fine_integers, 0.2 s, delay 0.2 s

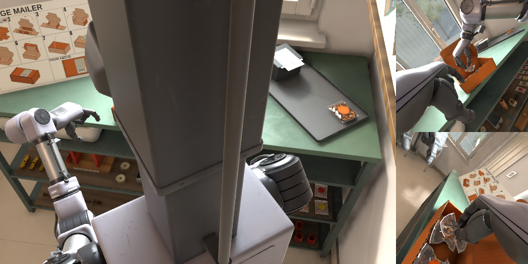R 692 -145 902, 24 -3 -97, 76 63 17, 3, tips 15 35 124, 21 52 126, 5 53 125, -11 47 122, -28 49 109. L 625 56 924, 10 -36 -93, -43 82 -37, 45, tips 15 -5 125, 24 -87 126, 5 -43 74, -11 -40 66, -27 -37 60. Base. Camera -282 128 1866, 58 -30 -76, -47 -88 -2
69180,-14548,90237,12558,26181,1170,295,1526,3454,12424,2084,5213,12562,500,5284,12535,-1074,4697,12179,-2840,4865,10924,62542,5603,92366,-7150,29850,-5940,4497,1527,-527,12469,2416,-8727,12581,500,-4320,7384,-1132,-4028,6624,-2699,-3736,5961,0,0,0

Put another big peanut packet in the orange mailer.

70813,-15331,85399,12491,25927,987,142,1528,3575,12370,2106,5216,12449,500,5318,12488,-1089,4675,12118,-2899,4945,10922,62482,5579,92341,-7140,29843,-5949,4526,1533,-498,12468,2451,-8676,12585,500,-4322,7305,-1137,-3956,6603,-2711,-3732,5922,4,6,-1
